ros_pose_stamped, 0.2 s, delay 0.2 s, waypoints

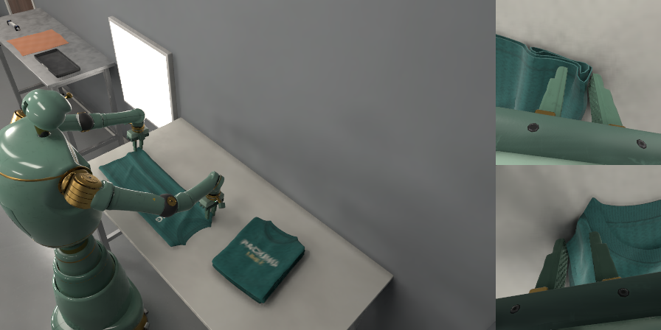R 537 -318 32, -14 -1 -99, -99 -3 14, 27. L 547 316 30, -15 0 -99, 99 3 -15, 27. Base. Camera -231 -1263 1496, 53 50 -68, 72 -69 5
right_pose: {position: {x: 0.5369, y: -0.3183, z: 0.0317}, orientation: {x: 0.716, y: -0.694, z: -0.049, w: 0.053}}
right_gripper: {position: 0.0268}
left_pose: {position: {x: 0.5471, y: 0.3160, z: 0.0303}, orientation: {x: -0.693, y: -0.717, z: 0.052, w: 0.054}}
left_gripper: {position: 0.0268}
base: {forward: 0.0000, left: 0.0000, turn_left: 0.000}

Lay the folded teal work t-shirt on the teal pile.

right_pose: {position: {x: 0.5523, y: -0.3194, z: 0.0437}, orientation: {x: 0.716, y: -0.695, z: -0.047, w: 0.051}}
right_gripper: {position: 0.0367}
left_pose: {position: {x: 0.5621, y: 0.3168, z: 0.0419}, orientation: {x: -0.693, y: -0.717, z: 0.048, w: 0.052}}
left_gripper: {position: 0.0368}
base: {forward: -0.0003, left: 0.0000, turn_left: -0.001}
